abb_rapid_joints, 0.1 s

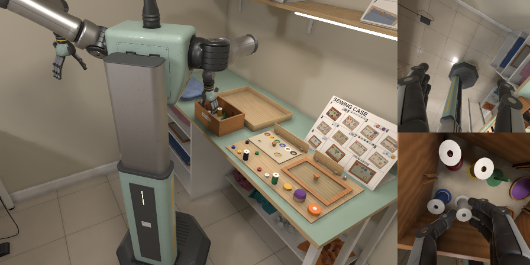R joints 84 20 -119 85 -62 -3 -96, 514 -129 67, -3 -5 -100, -31 -95 5, 25, tips 0 -22 146, 23 17 147, 0 21 148, -23 17 147. L joints 43 138 -52 136 -66 24 -102, 198 527 369, 1 0 -100, 90 -43 1, 126, tips 0 76 145, 23 -74 147, 0 -74 147, -23 -74 147. Torso joints 857. Base. Camera -934 -436 917, 80 20 -56, 26 -97 2
T_ROB_R: MoveAbsJ [84.3,19.8,-118.7,85.2,-62.0,-2.6,-95.6], vmax, fine, tool0;
T_ROB_R: g_MoveTo 25.5;
T_ROB_R: Set_thumb [0.0,-21.8,145.6];
T_ROB_R: Set_index [23.0,16.8,146.5];
T_ROB_R: Set_middle [0.0,21.3,147.6];
T_ROB_R: Set_ring [-23.0,16.8,146.5];
T_ROB_L: MoveAbsJ [43.3,138.2,-51.9,135.5,-66.4,24.2,-101.5], vmax, fine, tool0;
T_ROB_L: g_MoveTo 126.1;
T_ROB_L: Set_thumb [0.0,75.7,144.9];
T_ROB_L: Set_index [23.0,-74.1,146.5];
T_ROB_L: Set_middle [0.0,-74.1,146.5];
T_ROB_L: Set_ring [-23.0,-74.1,146.5];
Set_torso [857.1];
Set_base [0.0,0.0,0.0];

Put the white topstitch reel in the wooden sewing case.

T_ROB_R: g_MoveTo 27.1;
T_ROB_R: Set_thumb [0.0,-22.3,145.1];
T_ROB_R: Set_index [23.0,18.8,146.5];
T_ROB_R: Set_middle [0.0,23.3,147.6];
T_ROB_R: Set_ring [-23.0,18.8,146.5];
Set_base [-0.1,0.0,0.0];
